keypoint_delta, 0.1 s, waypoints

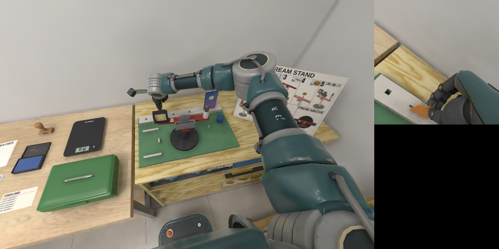R -145 526 507, 1 100 -6, -22 7 97, 0, tips 15 39 124, 24 52 125, 7 54 125, -10 40 64, -21 39 58. Base. Head -13 53. Camera 636, 0 80 60, 100 0 0

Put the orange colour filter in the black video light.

R505437476500499500500499500t502517494i498492497m499494496r500500497l501501497 B500500500 E504500
